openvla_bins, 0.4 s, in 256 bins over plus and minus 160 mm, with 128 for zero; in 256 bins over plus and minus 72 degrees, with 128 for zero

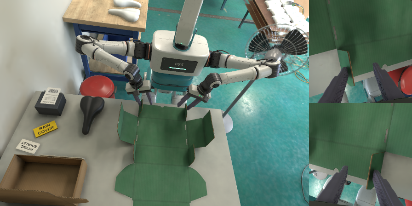R -53 -1 1093, 22 57 79, -98 10 19, 57. L 176 19 1110, -46 51 73, -89 -29 -35, 57. Base. Camera 1781, 12 -57 -81

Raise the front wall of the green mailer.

102 145 150 115 102 147 39 107 110 105 101 150 154 113 128 128 128
